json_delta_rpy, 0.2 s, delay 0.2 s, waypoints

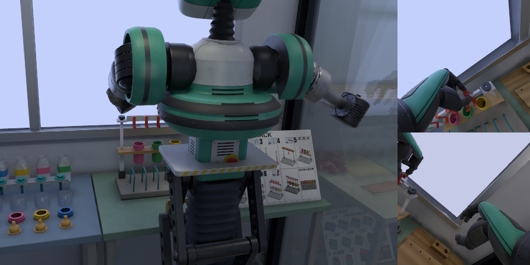R 510 -335 356, 40 7 -91, 90 16 41, 38, tips 15 20 124, 24 73 126, 7 73 125, -9 40 66, -21 39 60. L 567 -72 324, 0 -2 -100, -100 -1 0, 3, tips 15 -33 125, 16 -59 126, 7 -44 64, -10 -42 57, -21 -41 52. Base. Camera -945 391 724, 89 -33 -31, -32 -94 6

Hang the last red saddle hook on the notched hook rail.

{"right": {"position": {"x": -0.3, "y": 0.5, "z": -0.1}, "rotation": {"roll": 0.0, "pitch": 0.2, "yaw": -0.1}, "thumb": {"thumb_x": 0.1, "thumb_y": 0.0, "thumb_z": 0.0}, "middle": {"middle_x": 0.0, "middle_y": 0.6, "middle_z": 0.1}, "ring": {"ring_x": 0.0, "ring_y": -0.1, "ring_z": 0.0}, "little": {"little_x": -0.5, "little_y": 0.0, "little_z": -0.9}}, "left": {"position": {"x": 2.8, "y": -1.7, "z": -8.6}, "rotation": {"roll": -1.5, "pitch": -0.4, "yaw": -0.2}, "grip": 0.00, "thumb": {"thumb_x": 0.9, "thumb_y": -9.4, "thumb_z": -2.5}, "index": {"index_x": 1.2, "index_y": 9.0, "index_z": -2.6}, "middle": {"middle_x": -0.1, "middle_y": 0.1, "middle_z": -0.2}, "ring": {"ring_x": -0.1, "ring_y": -0.1, "ring_z": -0.3}, "little": {"little_x": 0.3, "little_y": 0.0, "little_z": 0.0}}, "base": {"forward": 0.0, "left": 0.4, "turn_left": 0.0}}
